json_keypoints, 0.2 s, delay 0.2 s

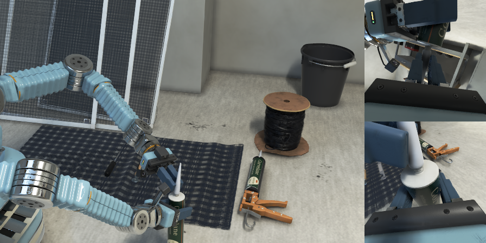R 674 193 164, 44 83 -35, 88 -47 0, 53. L 660 186 251, 68 -66 -33, 67 74 -10, 17. Camera 892 -1089 1119, -15 88 -45, 98 18 3
{"right": {"points": [621.7, 93.4, 205.7, 641.8, 210.1, 164.4, 706.5, 175.9, 164.2]}, "left": {"points": [578.3, 265.4, 289.8, 671.9, 199.9, 248.7, 647.3, 172.7, 252.5]}}

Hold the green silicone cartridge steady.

{"right": {"points": [621.9, 93.9, 206.0, 643.7, 209.7, 164.4, 704.9, 177.4, 164.3]}, "left": {"points": [574.2, 261.8, 288.2, 669.5, 198.0, 249.1, 647.1, 173.3, 249.1]}}
